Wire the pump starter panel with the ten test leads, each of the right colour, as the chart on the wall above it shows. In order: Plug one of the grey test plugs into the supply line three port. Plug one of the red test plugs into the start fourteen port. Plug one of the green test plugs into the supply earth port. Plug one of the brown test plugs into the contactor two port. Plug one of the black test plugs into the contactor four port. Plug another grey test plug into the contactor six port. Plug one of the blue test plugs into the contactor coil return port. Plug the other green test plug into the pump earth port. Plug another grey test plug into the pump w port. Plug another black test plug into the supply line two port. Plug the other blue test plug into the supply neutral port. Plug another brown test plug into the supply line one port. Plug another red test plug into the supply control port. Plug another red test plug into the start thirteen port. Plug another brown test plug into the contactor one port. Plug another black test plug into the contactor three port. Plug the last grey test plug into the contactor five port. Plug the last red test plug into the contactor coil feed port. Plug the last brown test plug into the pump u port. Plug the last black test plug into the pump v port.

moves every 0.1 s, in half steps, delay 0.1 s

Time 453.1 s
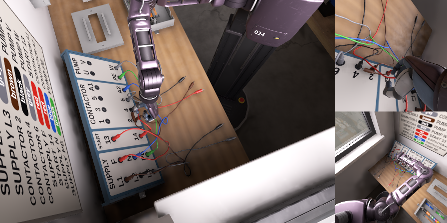C570 R486699318434571474575563479010t514523591i514556591m505536562r492534556l483533550e492630393

R516492505t500497499i500503500
R528486509
R531478508498502499500
R523474505t500499500
R504470501496506499500
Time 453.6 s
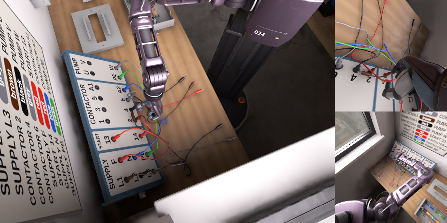C570 R491696319434571474575562478014t514520590i514558591m505536562r492534556l483533550e492630394

R484472495494506498500
R467484488492508497500
R458504484494508498500
R453528481494508498500
R452544478494506498500
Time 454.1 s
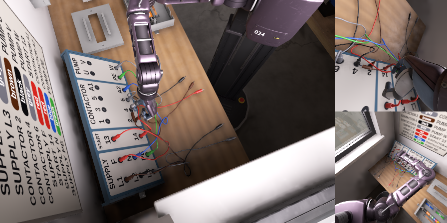C570 R484693317434571475575560471015t514520590i514559591m505536562r492534556l483533550e491629396

R458552480
R469554485
R490554493
R511552502e501516488
R529546507e502510494
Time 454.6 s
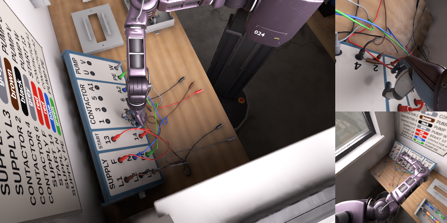C570 R476706313434571474575558468015t514520590i514559591m505536562r492534556l483533550e492635390

R535540509498500499500e501506496
R528532509e501510498
R514528507
R502524501
R492520497
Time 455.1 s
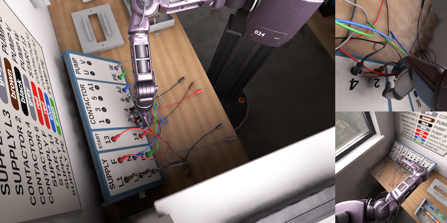C570 R482716314434571474575558468015t514520590i514559591m505536562r492534556l483533550e493637388

R489516495
R489514495r499500499
hold
R498502499
Ri499500501
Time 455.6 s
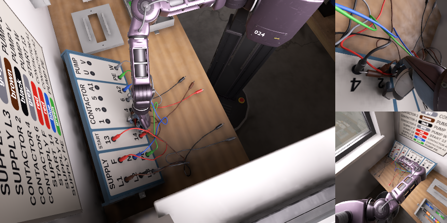C570 R479719313434571474575558468015t514520590i514558591m505536562r491534555l482533550e493639386

hold
R502500501
hold
Rt500505500i500495500
hold
Ri501495500
R500500500i501495500r501500501
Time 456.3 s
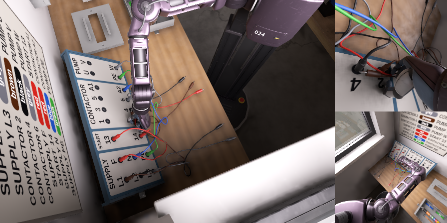C570 R479719313434571474575558468009t514524590i514555592m505536562r491534555l482533550e493639386

Ri501495500
Rt500502500i500495500
Rt500502500i500495500
Rt500503500i500495500
Rt500503500i500499499
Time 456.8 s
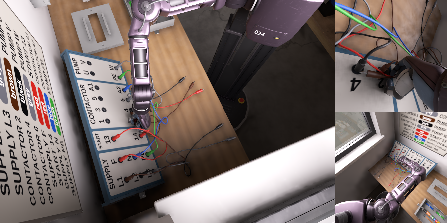C570 R479719313434571474575558468004t514527590i515550592m505536562r492533555l483533550e493639386

Rt500503500
Rt500503500
R502500501t500503500
Rt500504500
Rt500504500
hold
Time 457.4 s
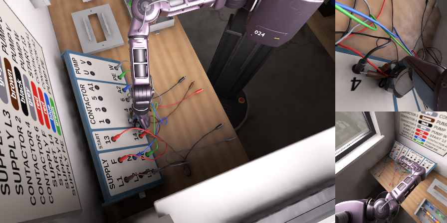C570 R479719313434571474575558468000t514532590i515550591m505536562r492534556l483533550e493639386

Rt500504500i500500501
hold
Rt500504499
Rt500505499
hold
